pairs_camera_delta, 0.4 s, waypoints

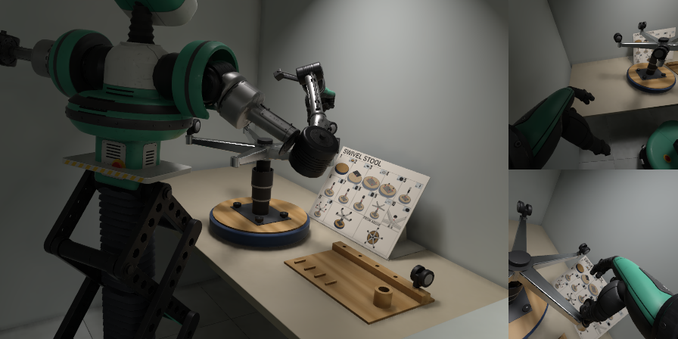R 191 -161 1677, 4 83 55, 41 -52 75, 64, tips 15 7 124, 24 86 125, 6 87 125, -10 40 66, -21 39 60. L -601 -226 1967, 28 96 -7, -71 16 -68, 93, tips 15 7 124, 24 -101 125, 6 -101 125, -10 -40 66, -21 -39 59. Base. Camera 761, 5 -96 -29

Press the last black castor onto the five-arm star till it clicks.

R: position x=+61 y=+38 z=-38 rotation rx=-0.1 ry=+2.6 rz=+0.1 thumb thumb_x=+1 thumb_y=-1 thumb_z=+0 index index_x=+0 index_y=+0 index_z=-1 middle middle_x=+0 middle_y=+0 middle_z=+0 ring ring_x=+0 ring_y=+0 ring_z=+0 little little_x=+0 little_y=+0 little_z=+0 | L: position x=+0 y=+0 z=+0 grip=+1 thumb thumb_x=+0 thumb_y=+0 thumb_z=+0 index index_x=+0 index_y=+0 index_z=-1 middle middle_x=+0 middle_y=-1 middle_z=-1 ring ring_x=+0 ring_y=+0 ring_z=+0 little little_x=+0 little_y=+0 little_z=+0 | base forward=+0 left=+0 turn_left=+0.0
